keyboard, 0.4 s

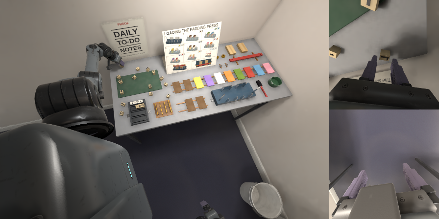R 219 783 -265, 0 100 0, 41 0 -91, 94. L -356 807 716, 14 93 33, -92 0 39, 36. Base. Head 66 69. Camera 1650, 0 93 36, 100 0 0

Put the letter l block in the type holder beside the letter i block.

L> d3 f15 w5 x1
